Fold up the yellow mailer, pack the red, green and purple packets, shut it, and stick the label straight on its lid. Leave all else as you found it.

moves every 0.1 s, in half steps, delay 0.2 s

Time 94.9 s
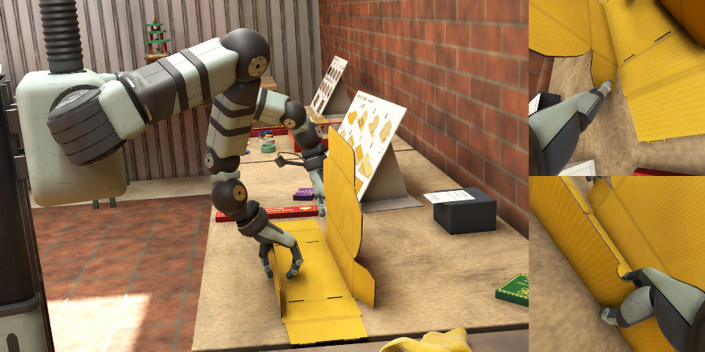C514 R499627560498600501598502522029t513518604i518566605m503555605r490552602e489515538 L524626641486596524447472580025t547413563i519380582m504371586r485378581e460540642

Rt500499500 L473494482500534500500i504498498
L484494474501536501500i503499499
L480498466501528501500
Rm500501500 L468498459e489494515
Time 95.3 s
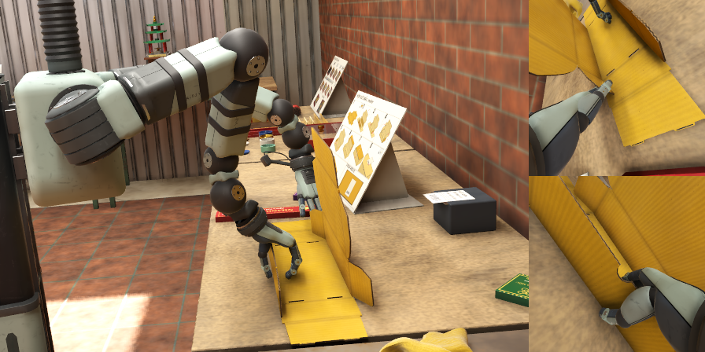C514 R499627561498600501598501522031t513518604i518567606m503555605r490552602e489516538 L515625639491596526464473589025t547413563i522379581m504371586r485378581e455534650

L458500454500496500500i503499498e479494530
L462500458500482500500
L472498463500472500500m501501500
L478498466499468501500i499500500m501501500
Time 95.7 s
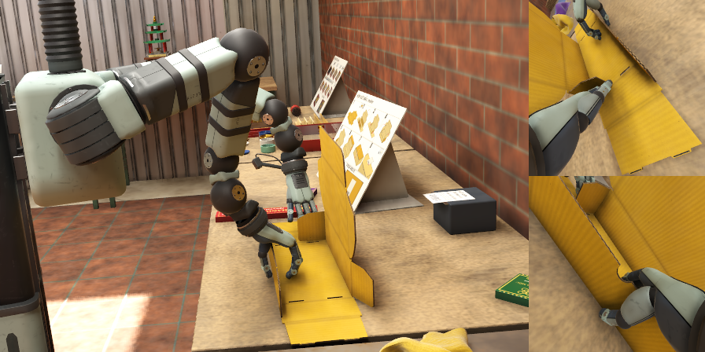C514 R499627561499600501598501522031t513517604i518566605m503555605r490552602e489516538 L510625631493596527470472591025t547413563i523380582m503371586r485378581e452532653

L479500468499466501500i498501501m502499498
L483500467500466500500i498501501m501497497
L488500465500466500500i499500501m501496496
L489500464500468500500
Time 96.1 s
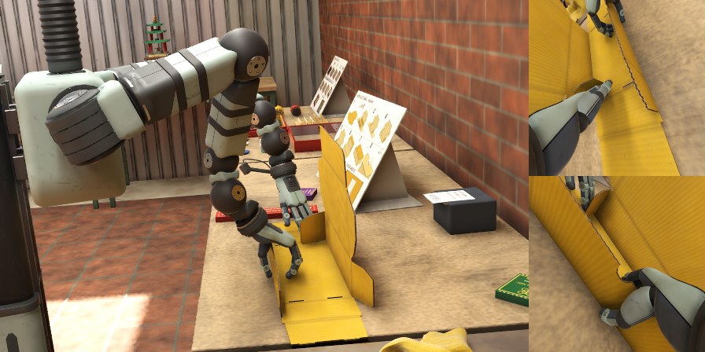C514 R499627561498600501598501522031t513517604i518566606m503556605r490552602e489516538 L504624624487596524450473582024t547413563i524379581m503374588r485378581e448532657

L495500456500472500500
L509502444500484500500i500500499m501497497e521516478
L516502446500494500500i500499498e527512470
L510502469500498500500i500500499m501499499e518502478
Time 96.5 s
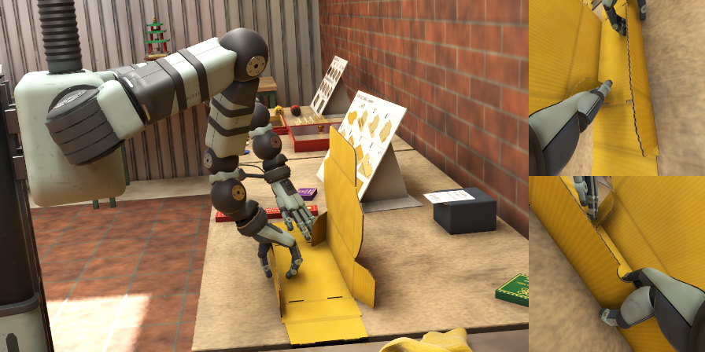C514 R499627561499600501598501522031t513517604i518566606m503556605r490552602e489516538 L502624615481596520430473566025t547413563i523379582m503372586r485378581e448532657

L505500490m500501500e506504492
Li500501501m499500500e500504500
L500500500m499501501
hold
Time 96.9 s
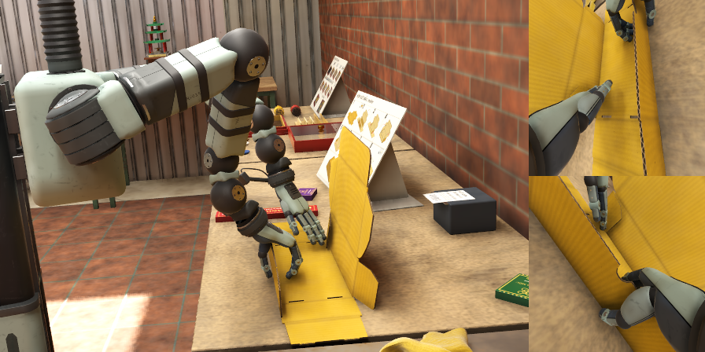C514 R499627561499600501598501522031t513517604i518566606m503556605r490552602e489516538 L504625609481596520429473565026t547413563i523379581m504370584r486379582e452534654

Lr499499499
hold
L497500511500504500500
L491498543500512500500
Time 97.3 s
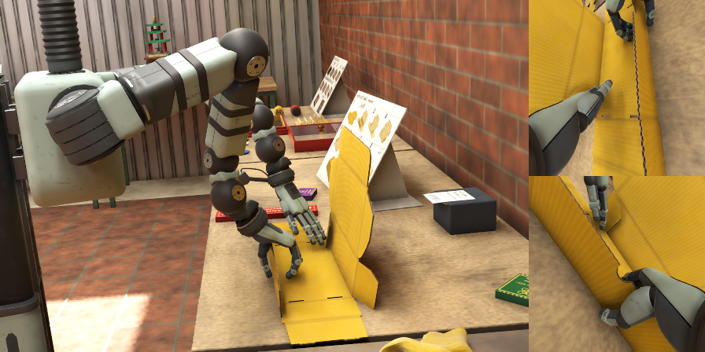C514 R499627561498600501598501522031t513517604i518566606m503556605r490552602e489516538 L504625609481596520429473565025t547413563i523380581m504371585r486379582e452534654

L491496565500522500500r499499499
L501496555500530500500
L511498539500534500500
L515498532501534501500r500501501
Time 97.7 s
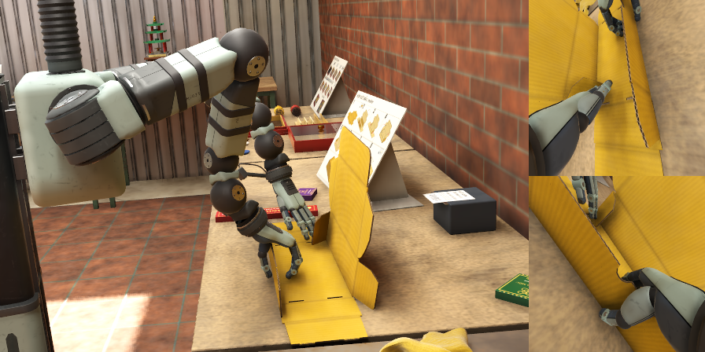C514 R499627561498600501598501522031t513517604i518566606m503556605r490552602e489516538 L502624618483596521436473572025t547413563i523380581m504371585r485378581e448533658

L518498529501534501500
L521500527500534500500
L522500534501530499500
L524498548501524499500
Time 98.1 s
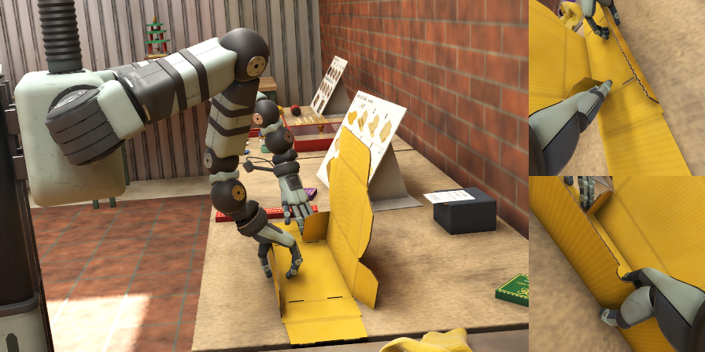C514 R499627561498600501598501522031t513517604i518566606m503556605r490552602e489516538 L506624627490596525459473587025t547413563i523380581m504371586r485378582e450531656

L522498551500518500500
L511500530
hold
hold
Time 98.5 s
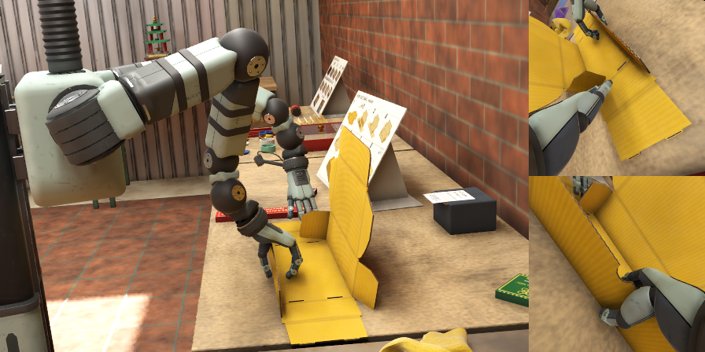C514 R499627561498600501598501522031t513517604i518566606m503556605r490552602e489516538 L510624636494596526474473593025t547413563i523380581m504371585r485378582e453531652

hold
hold
L467502517501502501500e479498530
L432504535503504500500
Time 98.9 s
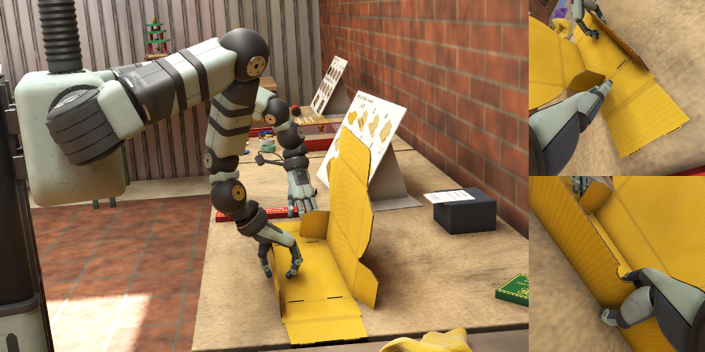C514 R499627561498600501598501522031t513517604i518566606m503556605r490552602e489516538 L511624637494596526474473593025t547413563i523380581m504371585r485378582e453532652

L418502544501504499500
L419502541
L421502517500496503500
L423502492500490503500
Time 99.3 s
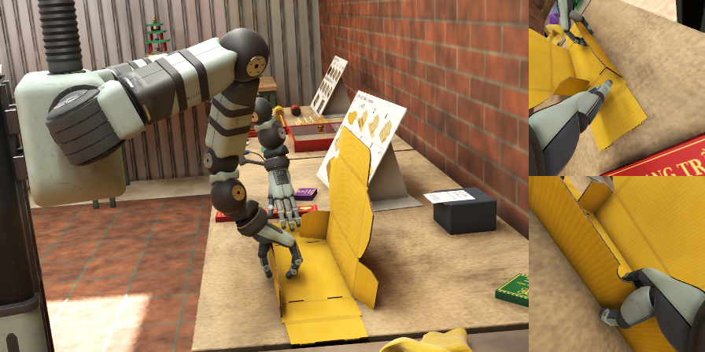C514 R499627561498600501598501522031t513517604i518566606m503556605r490552602e489516538 L497625645495596527477472593025t547413563i523380581m503371585r485378582e444529661

L422502482500488500500e439498539
L425502479500488500500e443504533
L448500463500492500500e465506518
L474500448500496503500
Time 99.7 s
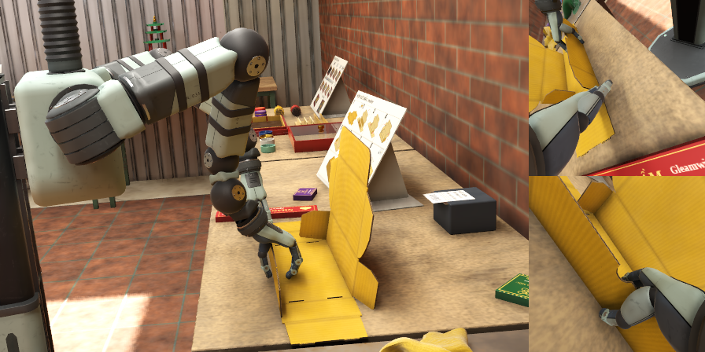C514 R499627561498600501598501522031t513517604i518566606m503556605r490552602e489516538 L481625644493596527471472592025t547413563i523380581m503371586r485378582e430527671

L518498460500506503500m502499499
L555498483500516500500
L568498492500522500500m502499499
L570498488500524500500m502499499
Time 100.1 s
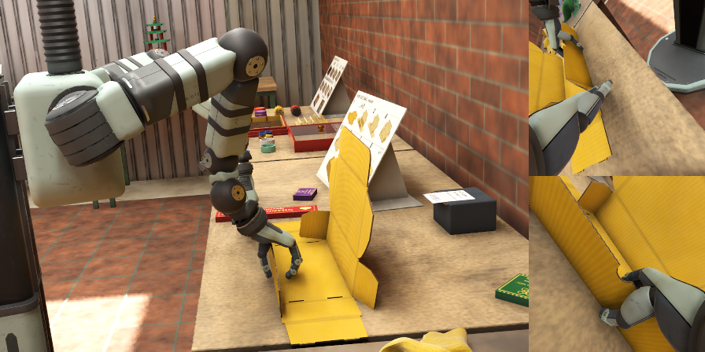C514 R499627561498600501598501522031t513517604i518566606m503556605r490552602e489516538 L478625636493596527471472591025t547413563i523380581m503372586r485378582e429528672

L566498481500524500500m500500499
L564498475500526500500m499500500
L563498468501528504500
L557498462501528507500i495497498
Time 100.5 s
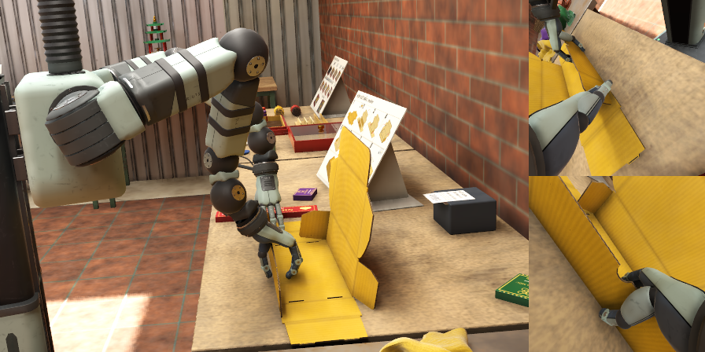C514 R499627561498600501598501522031t513517604i518566606m503556605r490552602e489516538 L492625634497596528488472595024t547413563i527382583m504371585r485378582e442528663

L548498451504528510500i492495496m502501501
L538498441505526512500i488493494m503501501
L513500434504516507500i486489491
L489502434503508503500i484485488m504501501
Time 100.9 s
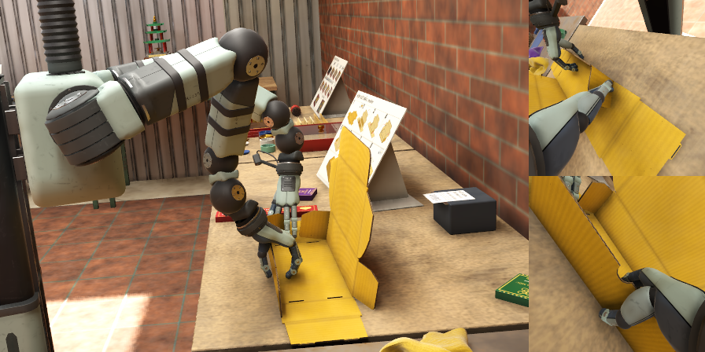C514 R499627561499600500598501522031t513517604i518566606m503556605r490552602e489516538 L502625629497596528510472596020t547413563i535390590m501371585r485378582e456529647

L484504452i483480484
Li482477481m505502503
Li480475478m506502503
Li477471472m506503504
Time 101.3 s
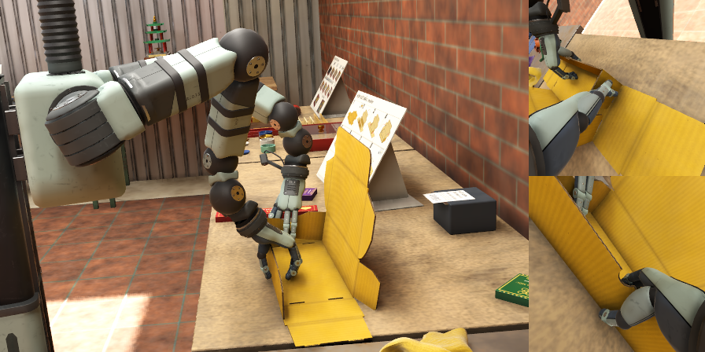C514 R499627559499600500598501521030t512516604i516563605m503556605r490552602e489516538 L503624619496595531521471593016t547413563i534401598m500368582r485378582e461528639

Li476469468m507504506
Li474469466
Li473469462m508506508
L496502487i471468459m509507509
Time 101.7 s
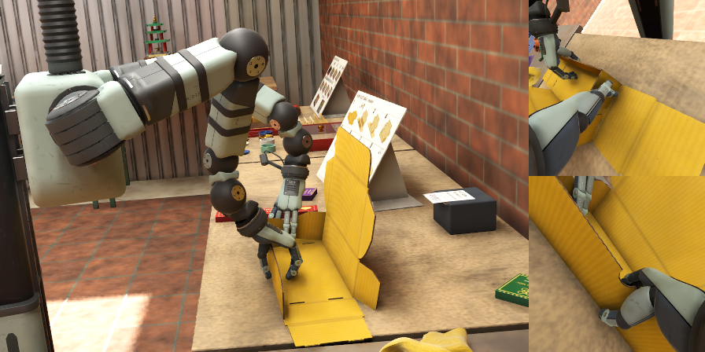C514 R499627560498600500598502521030t512516604i516562605m503556605r490552602e489516538 L503624619496595531521470593017t547413563i533400597m500366579r485378582e461528638

L501480501i470467457m509508510e494496511
L508454517497494497500i469467454m510508510e488480519
L504438526495486494500m509508509e474464537
R487520501 L490444531493480493500m507509510e459466559
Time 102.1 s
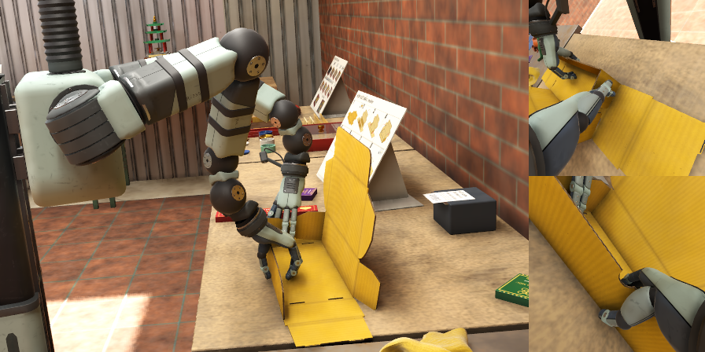C514 R499627559498600500598502521030t512516604i516562605m503556605r490552602e489516538 L503622621496595532522469593019t547413563i527395594m503368582r485378582e461528639

L474462534493474490500i489483464m506512514
L465480539495472488500i495489473
R487522501 L469484549498476489500i506497497m501508512
L477484558498482491500i510500502m500509512
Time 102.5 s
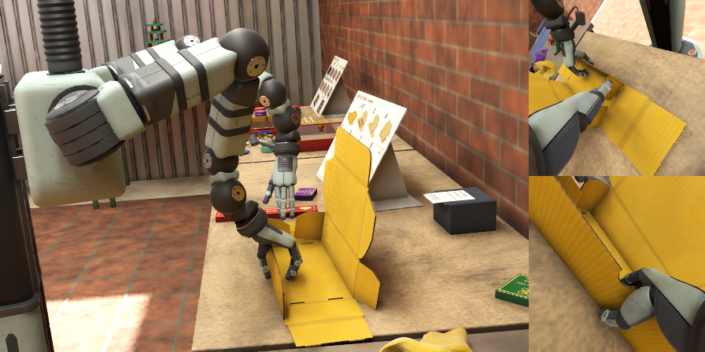C514 R499627559498600500598502521030t512516604i516562605m503556605r490552602e489515538 L500611628498596529506471596030t547413563i508377576m504363574r485378582e453520650

L487484566499490496500i507504507
L494486565i505503505
L498492540i505503503m500501500
L499498514m500501500
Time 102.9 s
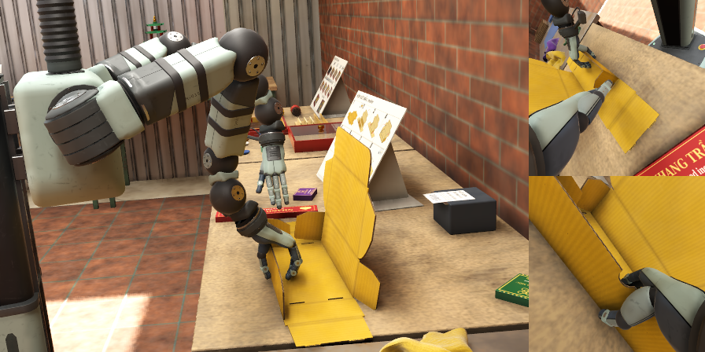C514 R499627559498600500598502521030t512516604i516562605m503556605r490552602e489516538 L496608641500596528493472596025t547413563i518378579m504374589r485378582e441518661

Lm500496496
Li501501500
Li501498498m500497497
L501500499t509506503i499501501m500503503r500501501
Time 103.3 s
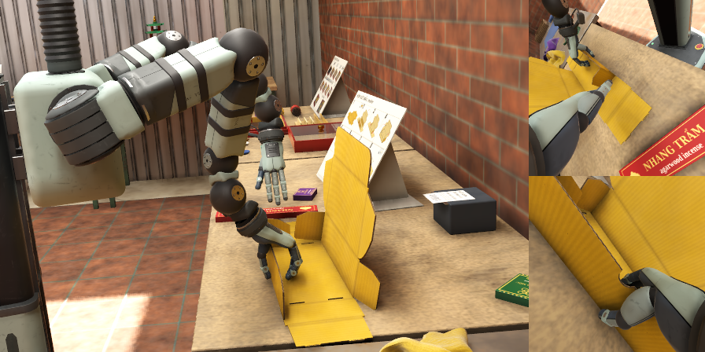C514 R499627559498600500598502521030t512516604i516562605m503556605r490552602e489516538 L496607645500596528493472596022t547413563i522382584m504374590r485378582e440517662

Lt519527517i495510509m499538519r501521515
Lt511553532i492521516m500576506r503559516
Lt483572538i493523515m501579473r506581487
Lt451572524i496519510m502549456r506562459
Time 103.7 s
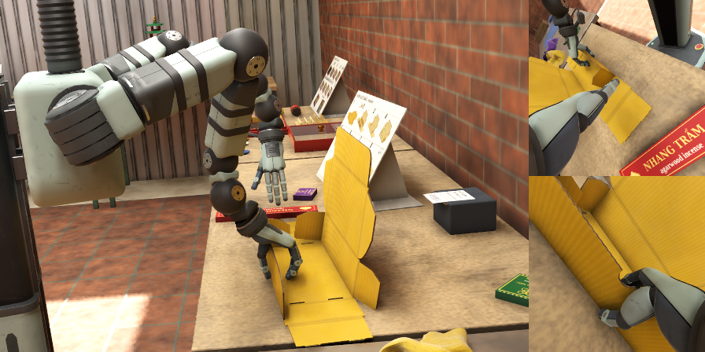C514 R499627559498600500598502521030t512516604i516562605m503556605r490552602e489516538 L496607645500596528493472596024t556420567i520385587m503384598r485384587e440517662

Lt458547510r504527460
Lt471526499r501504480
Lr500500494
Lt494504499m500500499
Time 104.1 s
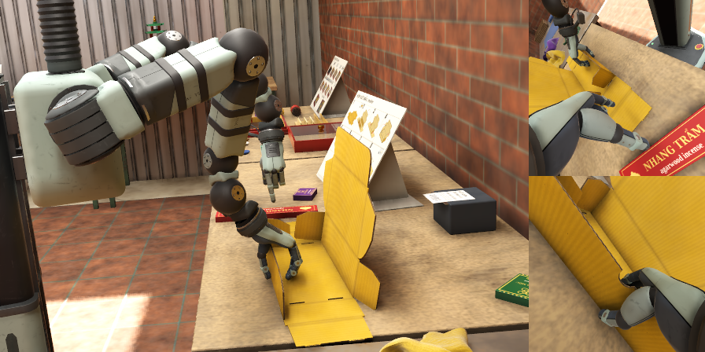C514 R499627559498600500598502521030t512516604i516562605m503556605r490552602e489516538 L496607645500596528494472596055t521504605i513410603m505463564r492466559e440517662

Lt498497501i500505502r500500499
L503504500496494498500t499492501i499510500
L506510500489486497500t500490497i500513495
L507514502486480496500t500489491i500512490
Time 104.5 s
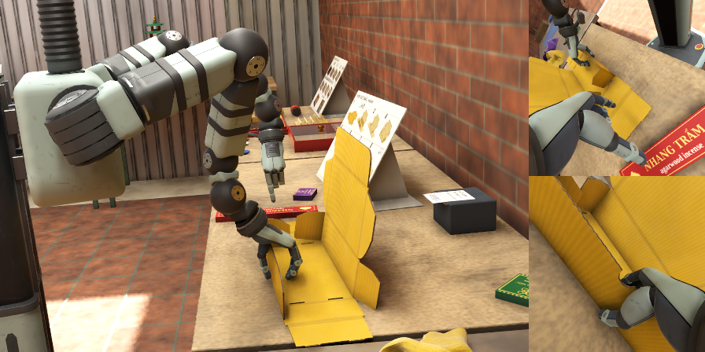C514 R499627559498600500598502521030t512516604i516562605m503556605r490552602e489516538 L496607645500596528493472596057t513508604i513413605m505464563r492466556e440517662

L507516502486480496500t500490488i500509488
L507516499486480494500t500490489i500508492
L507514499486482494500t501490494i501509496
L508514500486482494500t501490497i501510499
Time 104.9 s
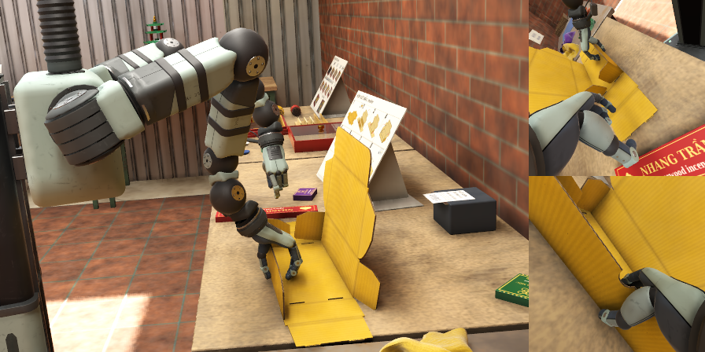C514 R499627559498600500598502521030t512516604i516562605m503556605r490552602e489516538 L497610645500598518478482596034t513493595i513430594m505464563r492466556e437522665

L508516500485480495500t501491499i501510500
L507514499485480495500t501490499i501505500
L507514499486480494500t500494500i500503500
L506516500486482494500t499503500i500502499m500500499r500500499e478534517
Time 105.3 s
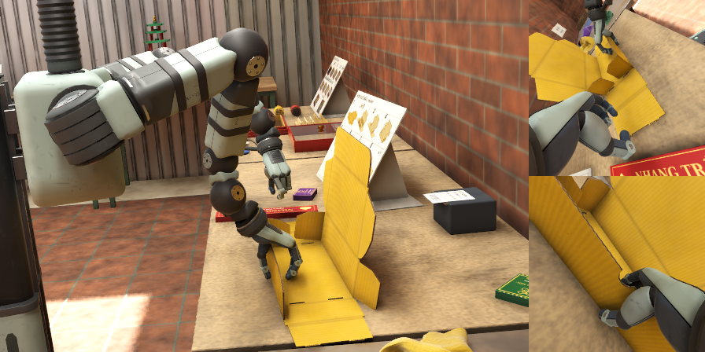C514 R499627559498600500598502521030t512516604i516562605m503556605r490552602e489516538 L499614645502600507464494593016t514482591i514442592m505464563r492466556e433527669

L506516500485482495500t499506500i500502500m500499500
L508516500486480496500t500502500i500502500
L507516499488480495500t501497500m500500501
L506518500486482494500t501495500
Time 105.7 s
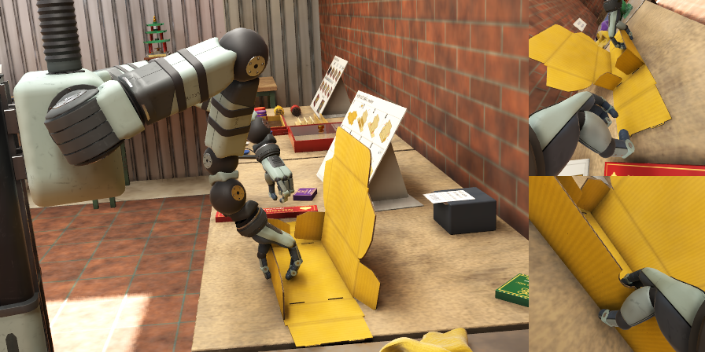C514 R499627559498600500598502521030t512516604i516562605m503556605r490552602e489516538 L500617644506600497450506587016t513482591i514444591m505463562r492466555e428534672

L504522502486482494500
L504526502488484495500t500497499i501504499m500500499
L501528501492488497500t500499500i500501500m500500499
L501530504494490497500i500501500
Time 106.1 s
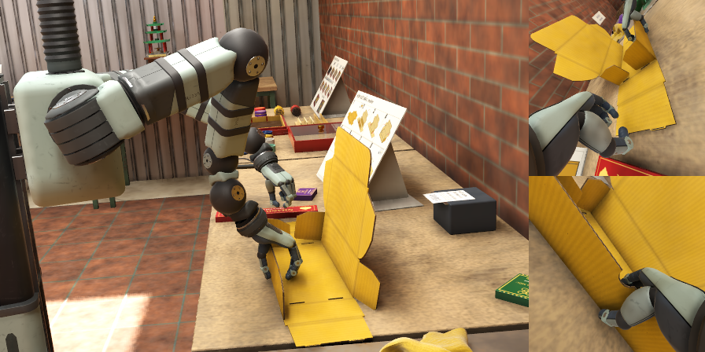C514 R499627559498600500598502521030t512516604i516562605m503556605r490552602e489516538 L502621644511599488439516577011t514477591i514445592m505464563r492466555e424540674

L498532507496494498500t500499500i499498500m500500501
L497524506i500499500
hold
hold
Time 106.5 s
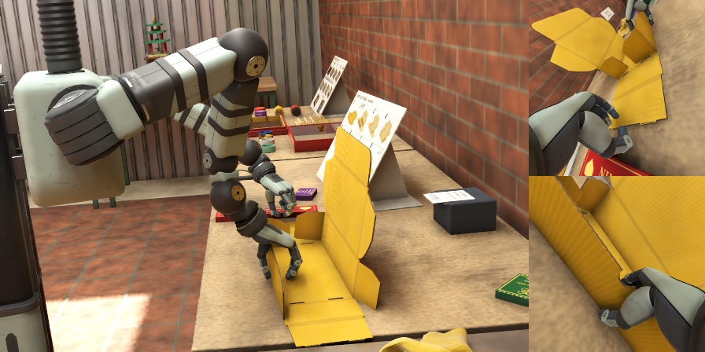C514 R499627559498600500598502521030t512516604i516562605m503556605r490552602e489516538 L502627645513598484435520573009t514476591i515446591m505464562r492466555e423545674

hold
L501502499
L501506499
L500510497
L500510497
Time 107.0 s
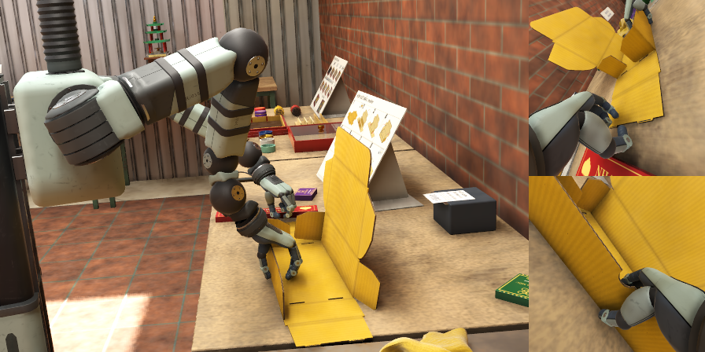C514 R499627559498600500598502521030t512516604i516562605m503556605r490552602e489516538 L502628646513598484435521573008t514475590i515446591m505464563r492466555e424546674

L501508499
L500508500
L500510500
L501510499
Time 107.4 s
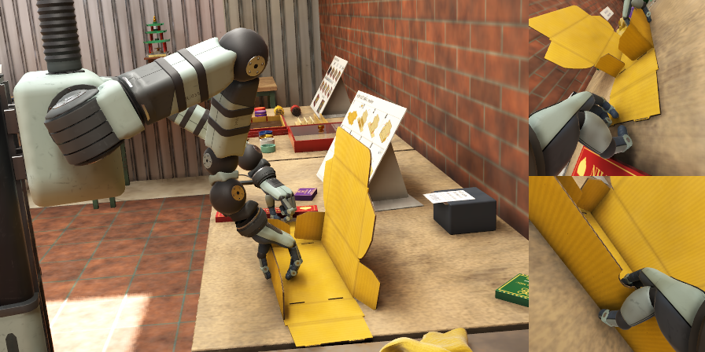C514 R499627559498600500598502521030t512516604i516562605m503556605r490552602e489516538 L502630645513598484435521573008t514475590i515446591m505464563r492466555e424547674

L500500500
Lt500501501
L501500499
hold
